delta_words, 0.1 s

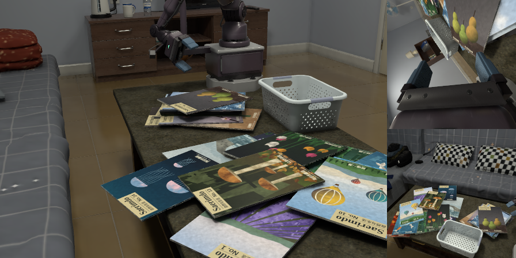R -26 325 1610, 66 48 -58, -27 87 41, 94. Camera 503, -1 35 94, 100 3 0

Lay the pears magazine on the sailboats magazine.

done
